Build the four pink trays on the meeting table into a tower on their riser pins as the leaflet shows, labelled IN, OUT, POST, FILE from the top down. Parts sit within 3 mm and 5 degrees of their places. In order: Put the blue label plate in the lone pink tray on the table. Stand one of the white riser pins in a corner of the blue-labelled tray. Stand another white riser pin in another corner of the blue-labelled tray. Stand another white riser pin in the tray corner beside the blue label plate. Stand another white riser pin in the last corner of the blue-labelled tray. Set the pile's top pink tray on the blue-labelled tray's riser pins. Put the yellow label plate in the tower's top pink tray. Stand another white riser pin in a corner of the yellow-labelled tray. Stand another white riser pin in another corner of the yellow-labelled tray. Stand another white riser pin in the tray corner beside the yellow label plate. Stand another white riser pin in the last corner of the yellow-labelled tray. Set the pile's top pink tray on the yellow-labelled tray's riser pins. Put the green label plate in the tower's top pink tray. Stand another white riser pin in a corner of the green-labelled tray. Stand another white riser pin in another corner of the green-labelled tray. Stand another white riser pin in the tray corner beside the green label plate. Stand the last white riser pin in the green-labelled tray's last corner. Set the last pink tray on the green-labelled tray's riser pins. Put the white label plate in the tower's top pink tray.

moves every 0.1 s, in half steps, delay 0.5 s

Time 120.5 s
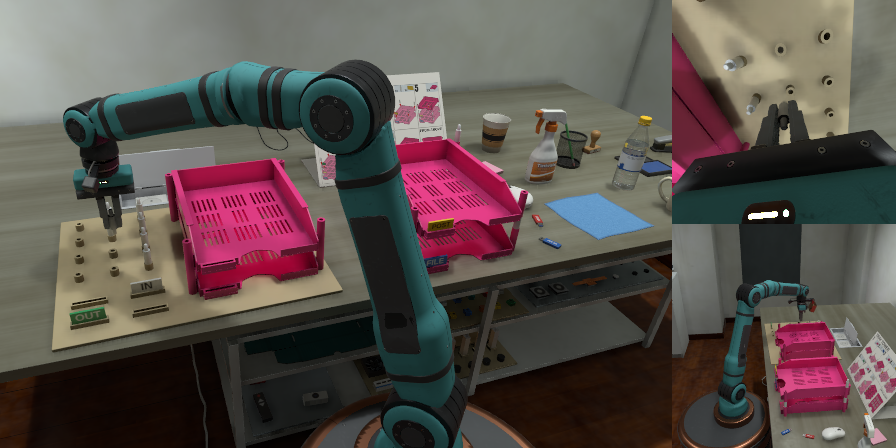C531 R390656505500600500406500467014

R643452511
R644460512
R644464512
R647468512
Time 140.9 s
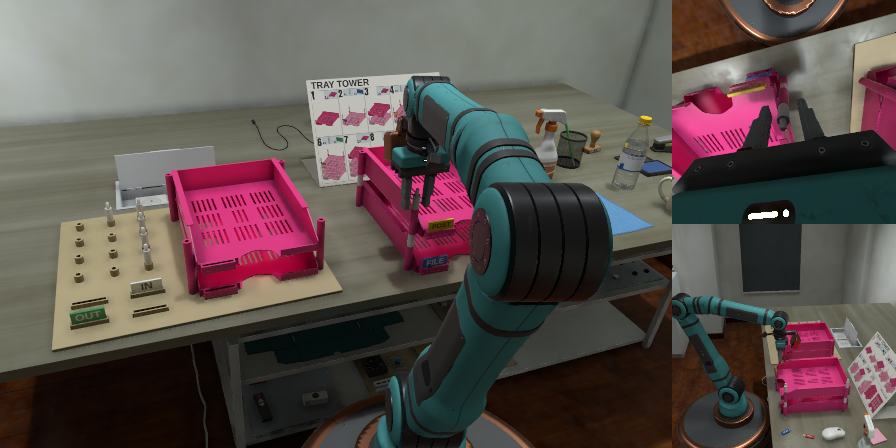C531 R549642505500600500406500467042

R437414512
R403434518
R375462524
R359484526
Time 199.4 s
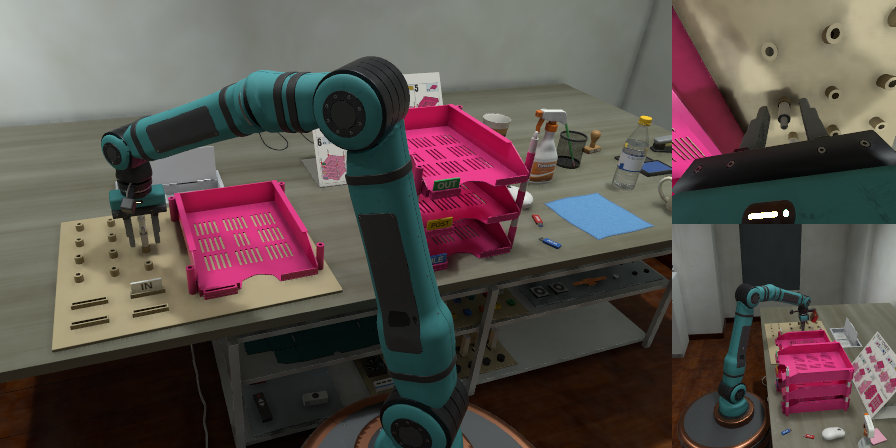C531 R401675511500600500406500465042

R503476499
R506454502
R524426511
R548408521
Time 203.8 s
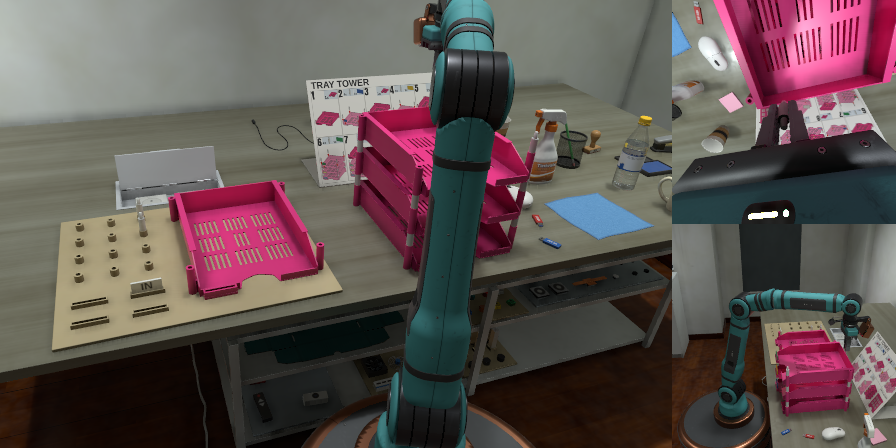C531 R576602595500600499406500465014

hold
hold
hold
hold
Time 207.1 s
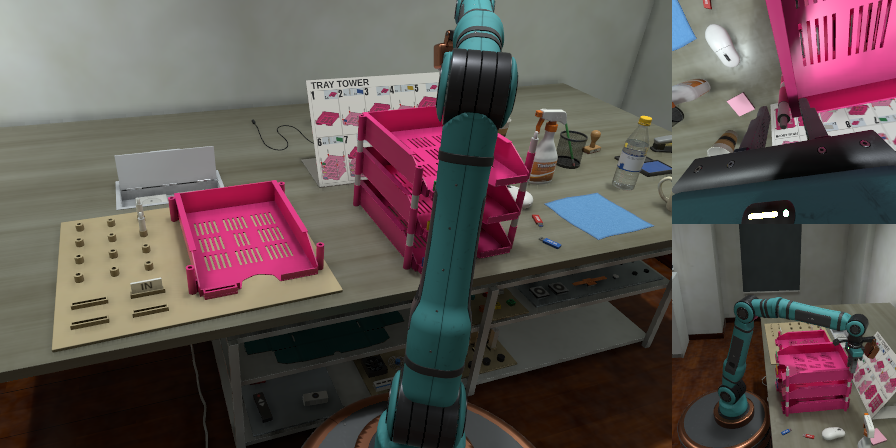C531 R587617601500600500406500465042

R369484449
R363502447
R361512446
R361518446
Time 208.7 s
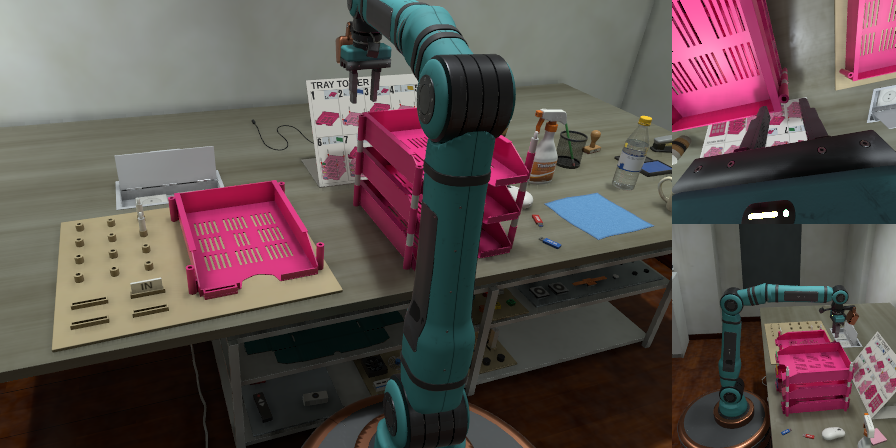C531 R517611574501600500406501465042

R367540448
R367542448
R369542449
R369544449
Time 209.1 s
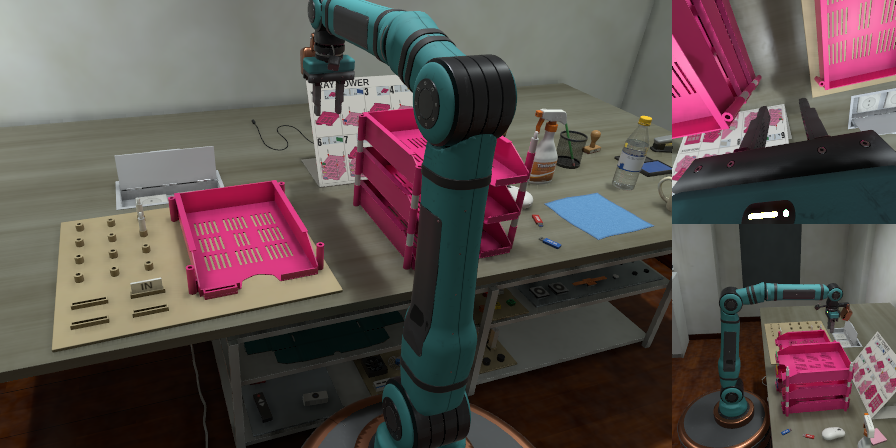C531 R496617566501600500406501465042

R369546449
R368546450
R368546450
R368546450
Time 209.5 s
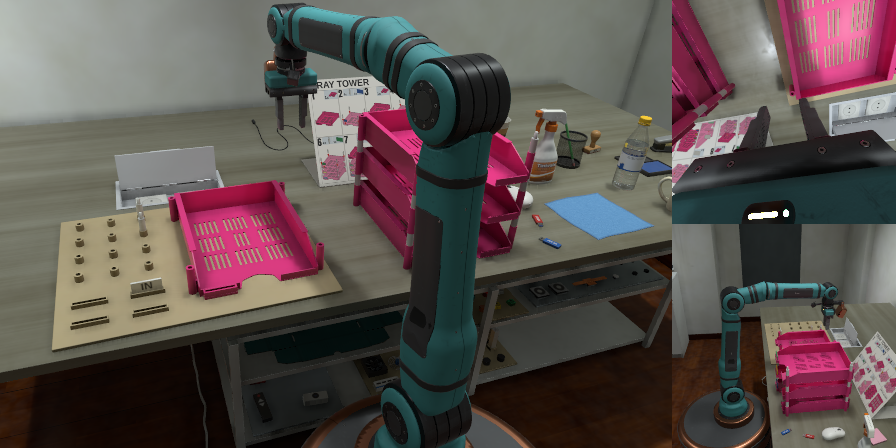C531 R475624558501600500406501465042

R369546451
R371548450
R371546450
R371548450
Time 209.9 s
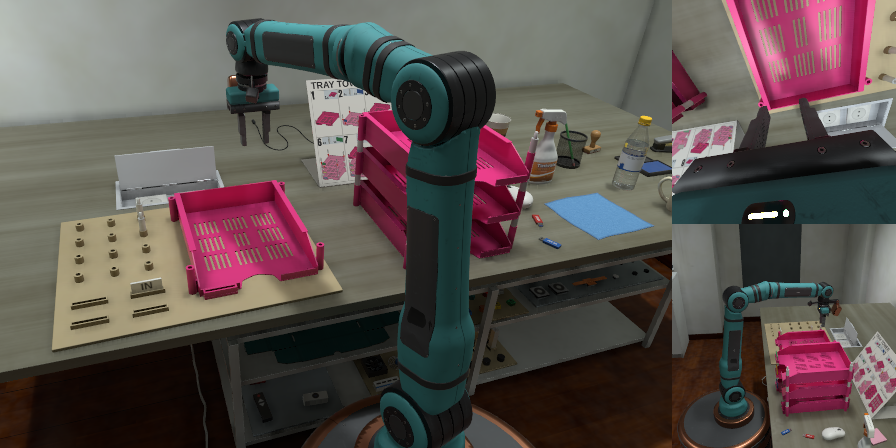C531 R454631550501600500406501465042

R371550450
R371552453
R374556452
R379560455
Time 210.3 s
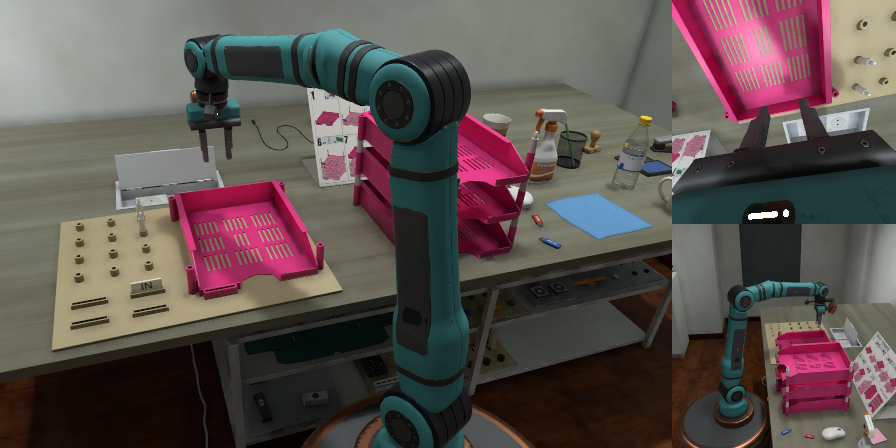C531 R430640541501600500406501465042

R387568458
R407568464
R438564474
R466548486
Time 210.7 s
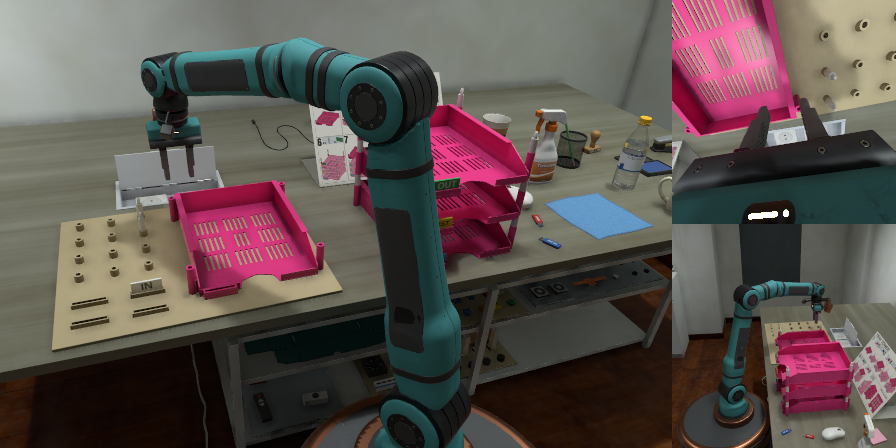C531 R412647534501600500406501465042

hold
hold
hold
hold
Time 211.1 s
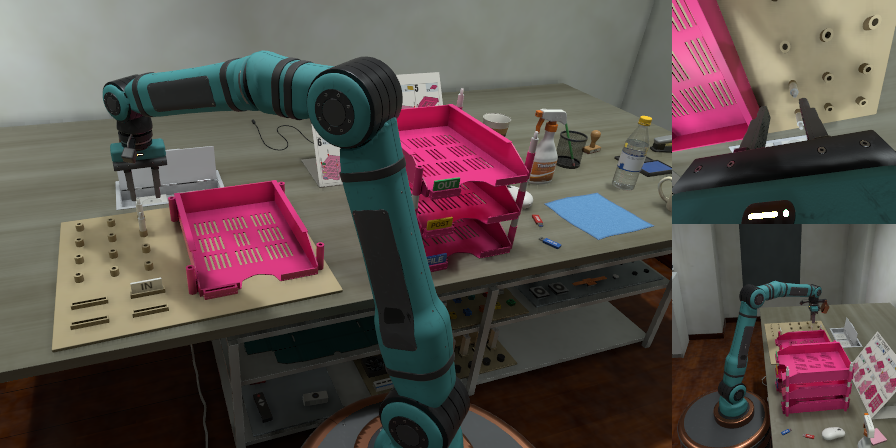C531 R396658528501600500406501465042

hold
hold
R503498502
hold
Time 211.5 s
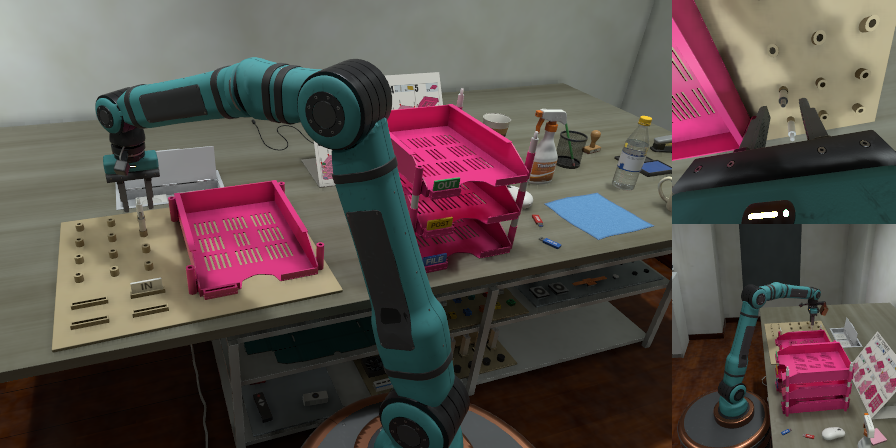C531 R394662527500600500406500465042

hold
hold
R503496499
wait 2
R503512499
R503530499
R503552499
R503560499
R503556499
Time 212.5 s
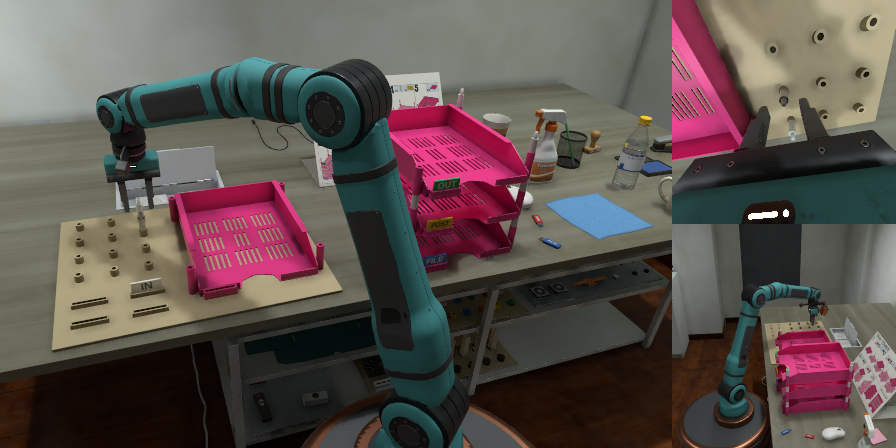C531 R395662527500600500406500465042

R503544499
R503526499
hold
hold
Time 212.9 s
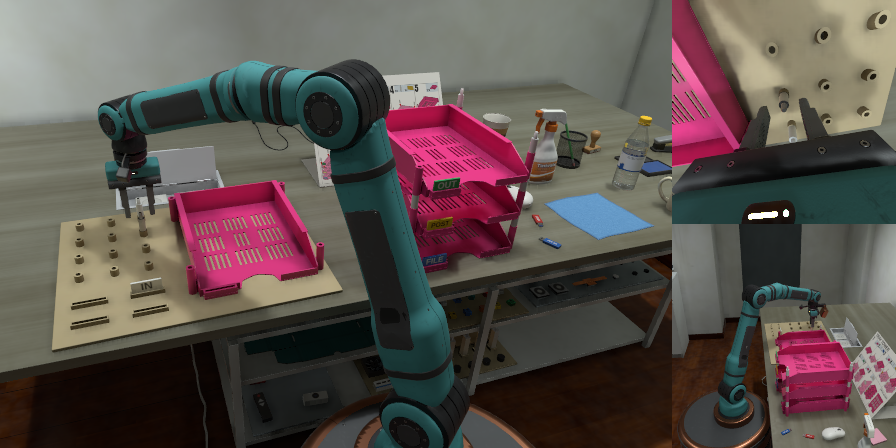C531 R395669527500600500406500465042

R503498499500500500460
R501496498500500500460
R501496498500500500470
hold
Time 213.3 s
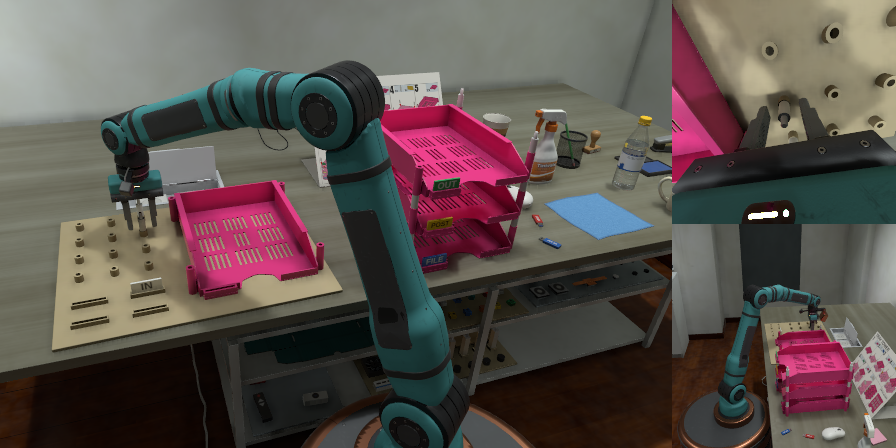C531 R395675527500600500406500465042

hold
hold
R503476499
R507454500
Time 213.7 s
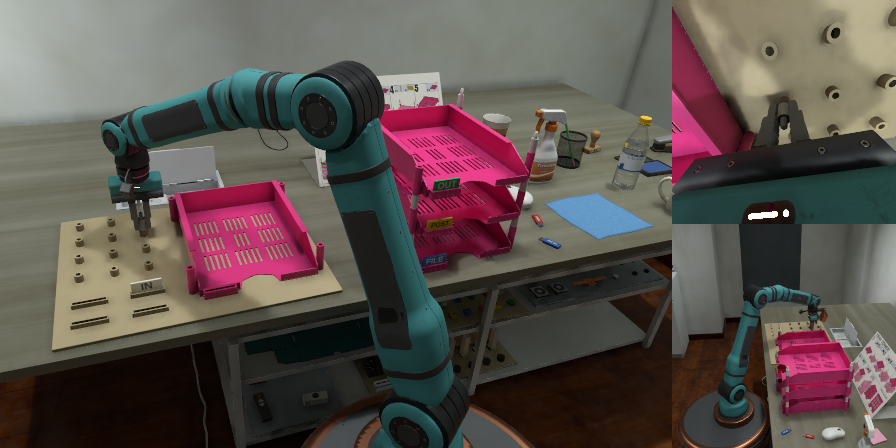C531 R395675527500600500406500465014

R528424497
R556408491
R588402485
R609406482
R626416481
R633424481
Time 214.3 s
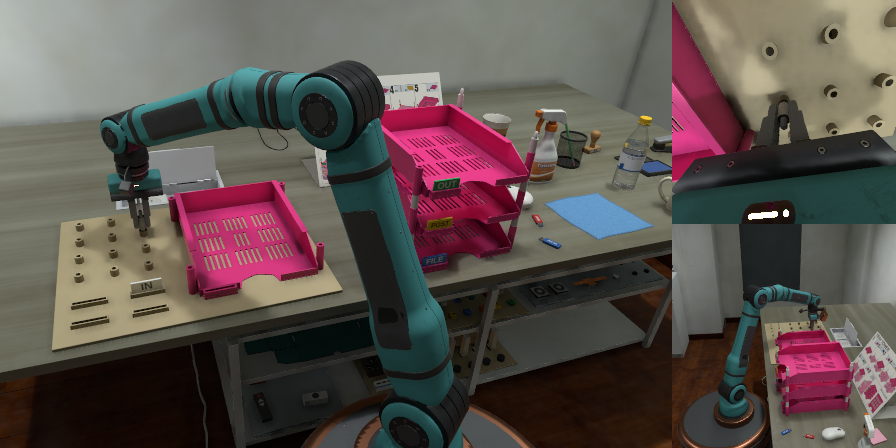C531 R395670527500600500406500465014

R637432479
R640438478
R643442478
R643444478
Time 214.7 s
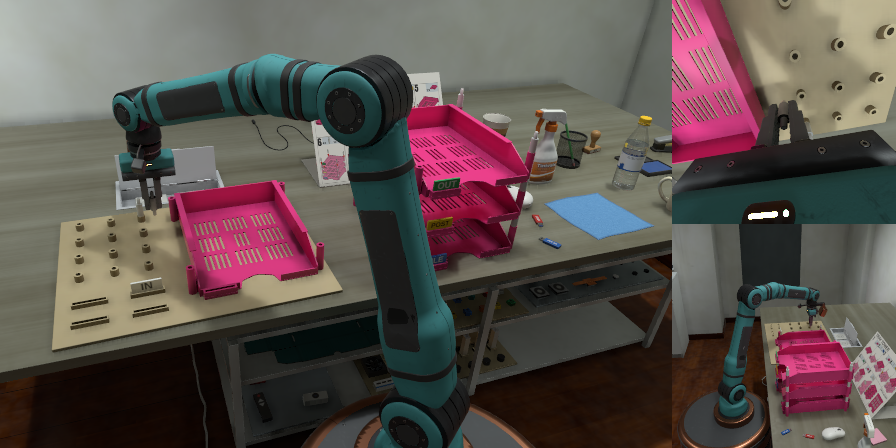C531 R408657525500600500406500465014

R643444478
R643444478
R644444479
R644444479
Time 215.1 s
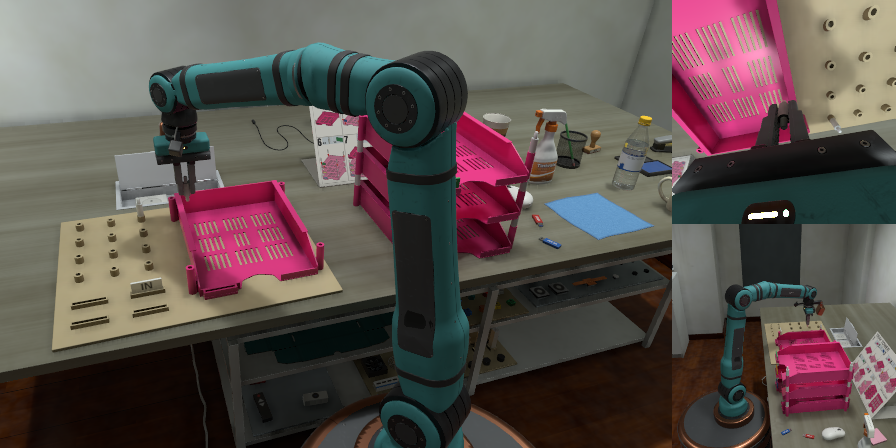C531 R430646522500600500406500465014

R644442479
R643444478
R643444478
R643444478
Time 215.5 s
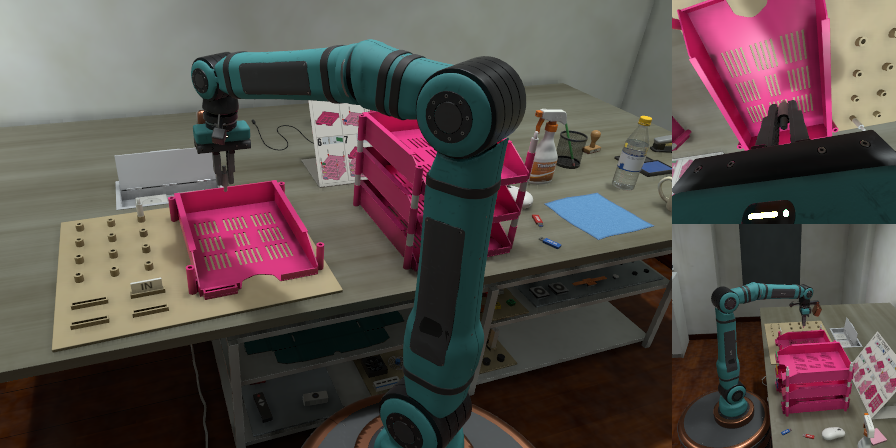C531 R452638519499600500406499465014

R643444478
R643444478
R643444478
R643444478
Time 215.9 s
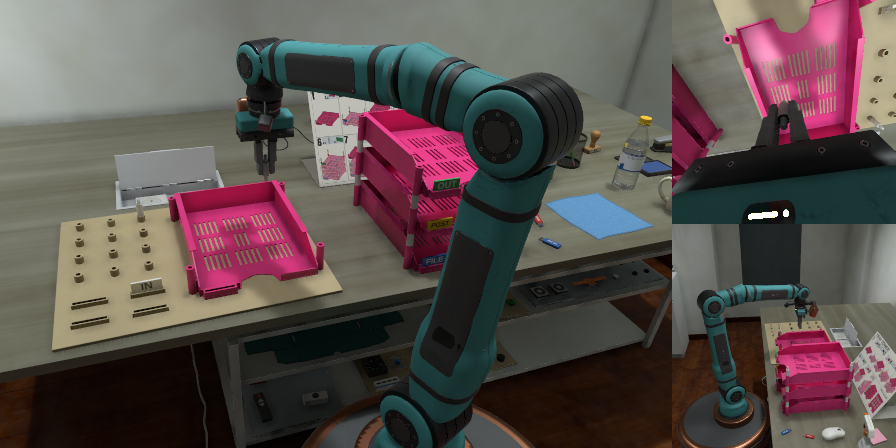C531 R475629516499600500406499465014

R643446478
R644448479
R646450477
R646454477
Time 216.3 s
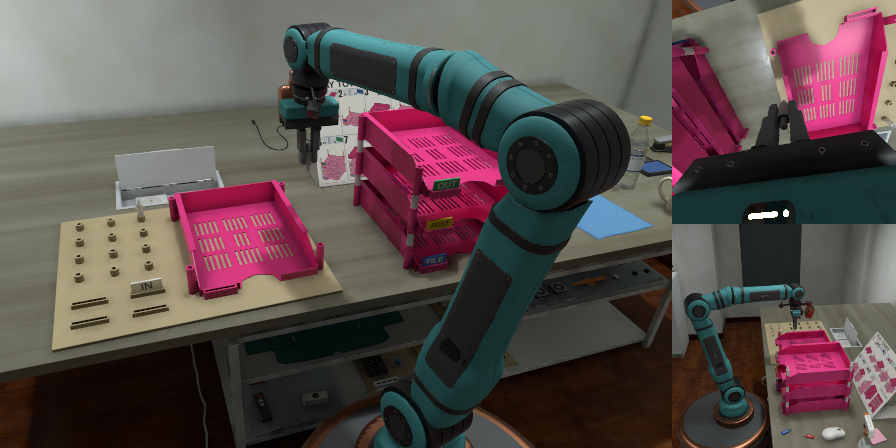C531 R497620513499600500406499465014

R646462477
R637476479
R608498484
R574516488
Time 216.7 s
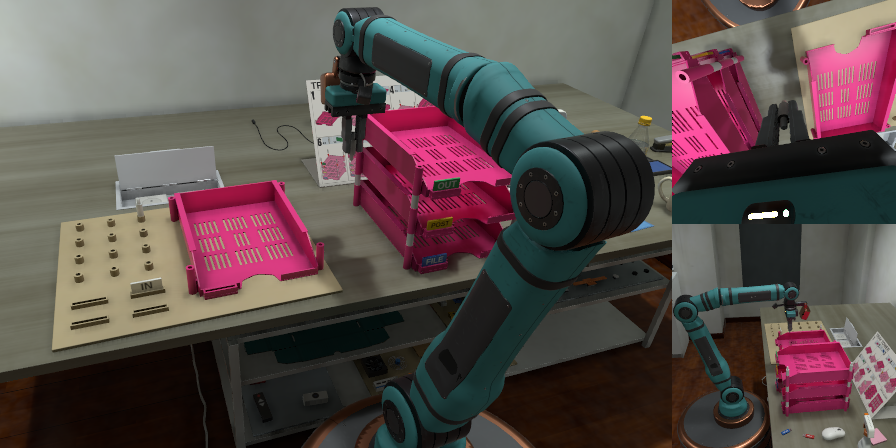C531 R520612510499600500406499465014

R539520494
R520514499
R507504500
hold
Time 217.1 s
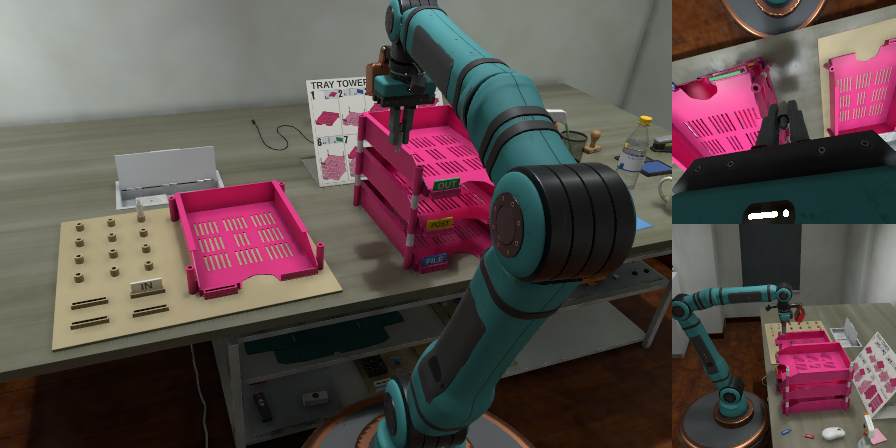C531 R542607507499600500406499465014

hold
hold
hold
hold
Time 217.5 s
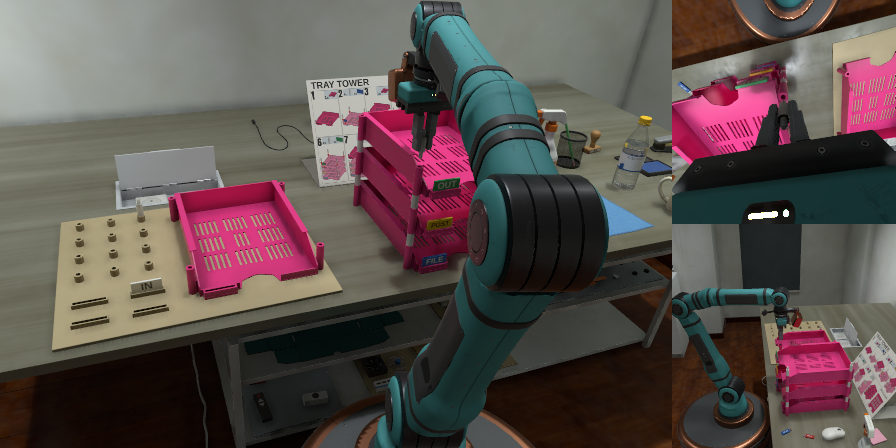C531 R549610506500600500406500465014

R500500500
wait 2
R501510498
R501520498
R501530498
R501534498
R501534498
R501530498
R500520500
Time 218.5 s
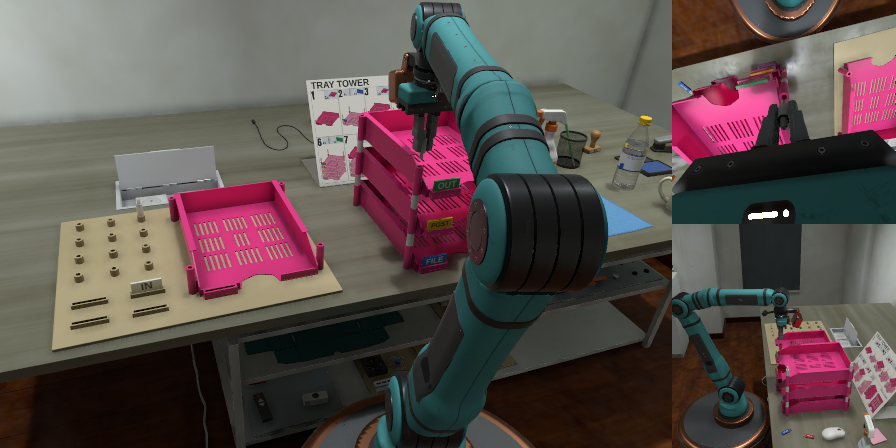C531 R549610506500600500406500465014

R500510500
hold
hold
R501500498500500500528
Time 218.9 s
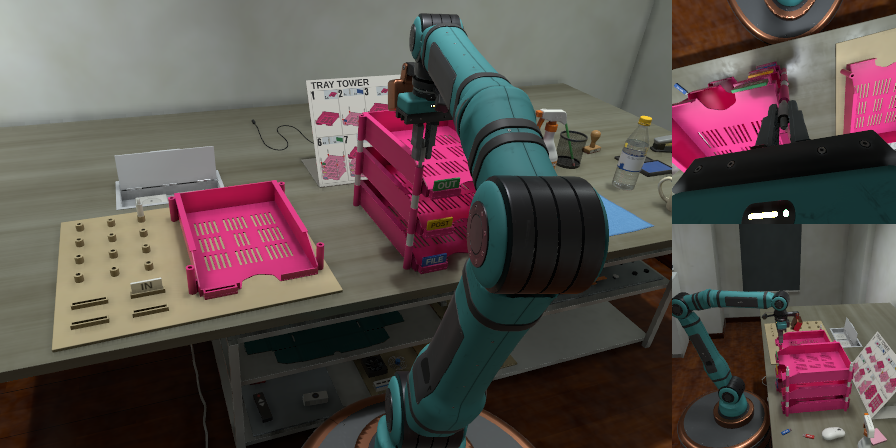C531 R549616506500600500406500465014

hold
hold
hold
R501494498
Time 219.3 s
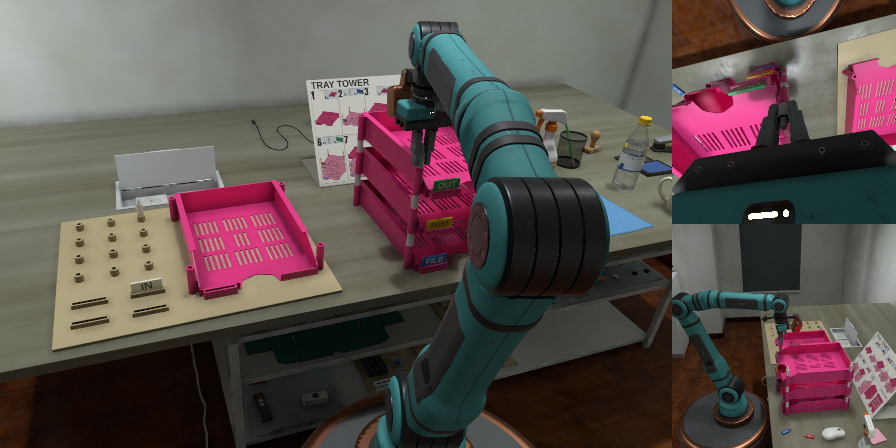C531 R549618506500600500406500465014

R501476498
R497454501
R481426504
R457414511
R422432518
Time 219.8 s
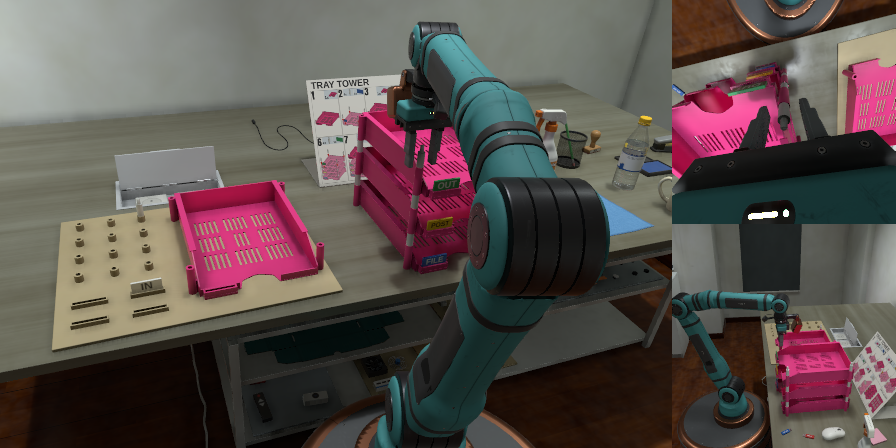C531 R549618506500600500406500465042

R388464526
R366498530
R357520534
R357532534
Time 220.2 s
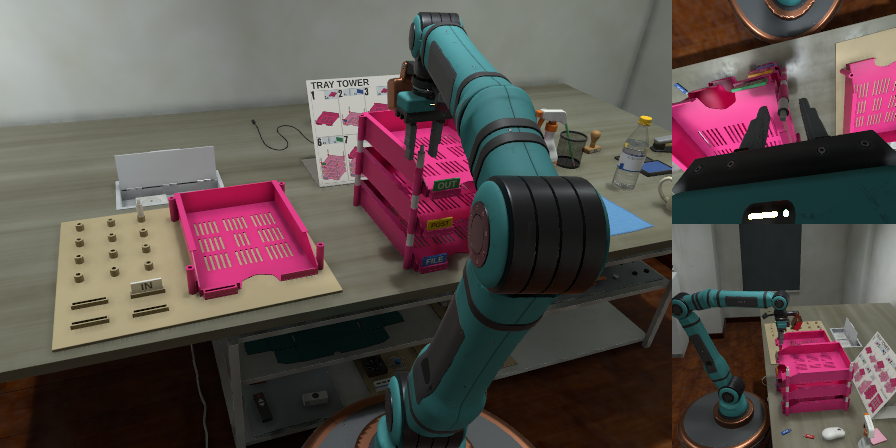C531 R547609506500600500406500465042

R357540534
R358544532
R359548530
R359550530
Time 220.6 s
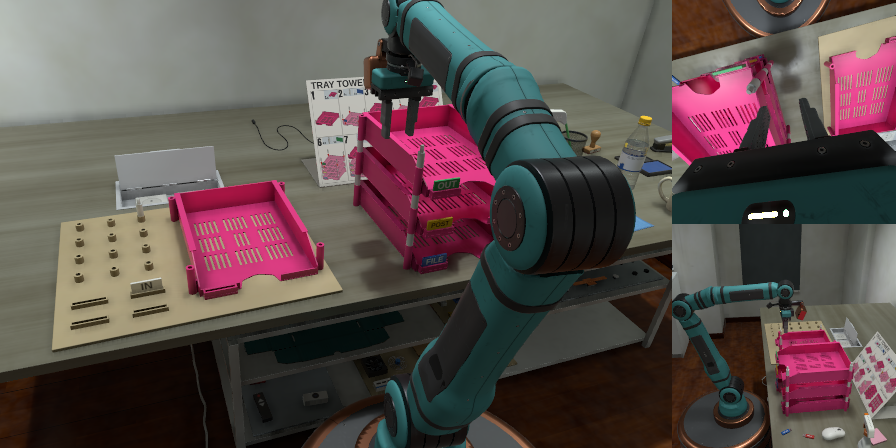C531 R531605510501600500406501465042

R359550530
R359550530
R360548533
R361548532
